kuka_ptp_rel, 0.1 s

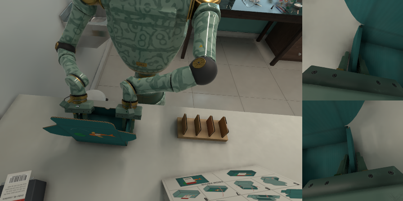R joints 28 35 -41 108 44 -83 60, 517 -192 27, 58 10 -81, 18 -98 1, 24. L joints 87 8 -120 96 64 -85 142, 490 22 23, 57 6 -82, 12 -99 2, 24. Torso joints 346. Base. Camera 759 158 682, -57 -8 -82, -21 98 5

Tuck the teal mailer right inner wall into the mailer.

R: PTP_REL {A1 0.18, A2 0.35, A3 0.42, A4 1.35, A5 1.01, A6 -1.57, A7 0.60}
L: PTP_REL {A1 1.10, A2 0.39, A3 0.63, A4 1.60, A5 1.27, A6 -1.26, A7 0.35}
